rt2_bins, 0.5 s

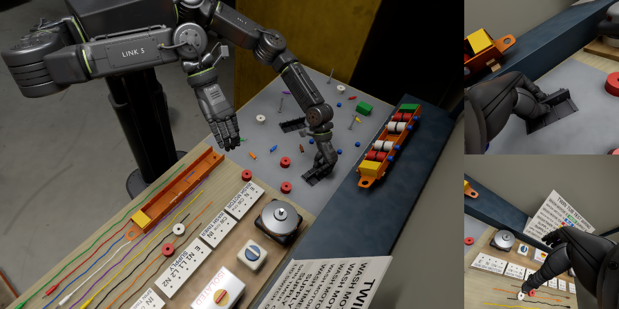R 574 13 1242, 0 0 -100, 100 0 0, 81, tips 13 -10 103, 18 89 104, 3 90 105, -11 90 102, -24 88 86. L 654 355 884, 3 -31 -95, -99 -10 0, 1, tips 12 -30 105, 20 -42 106, 5 -44 105, -8 -33 56, -18 -33 50. Base. Camera 962 -238 1748, -50 35 -79, 57 82 1

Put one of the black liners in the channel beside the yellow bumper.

0 128 128 128 128 128 128 0 128 128 128 128 128 128 128 128 128 128 128 128 128 128 128 125 119 145 127 130 129 255 129 124 126 128 129 128 128 130 127 128 128 126 128 127 125 128 128 128
